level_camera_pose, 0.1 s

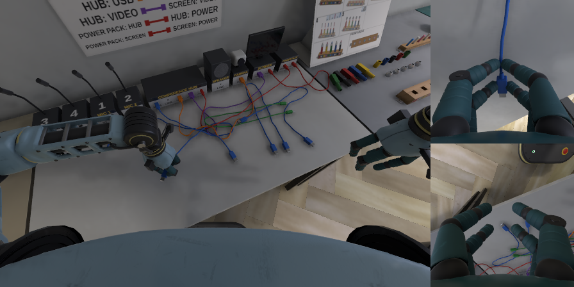R 369 380 173, 0 100 1, -100 0 0, 27, tips 18 -21 131, 19 21 131, -19 21 131, -19 -21 131. L -154 513 206, 0 100 0, 95 0 -31, 0, tips 18 6 132, 19 -10 131, -19 -12 130, -19 12 130. Base. Head 0 60. Camera 570, 0 87 50, 100 0 0
R592595293500600501400500500027t500500500i500500500m500500500r500500500 L461628302500600500595500469000t500500500i500500500m500500500r500500500 B500500500 E500500

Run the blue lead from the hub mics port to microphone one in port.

L461628302500600500596500472000t500465473i500546459m500543464r500457465 E500499
